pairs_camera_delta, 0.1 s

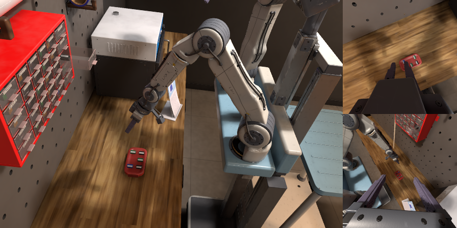R 103 -459 1070, -52 85 7, -75 -49 45, 80. L -171 57 1142, -46 56 69, 37 -58 72, 24. Camera 1129, 10 -75 -66

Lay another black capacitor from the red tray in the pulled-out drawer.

R: position x=+0 y=+0 z=+0 | L: position x=+3 y=+10 z=+13 rotation rx=+0.4 ry=+0.4 rz=+0.2
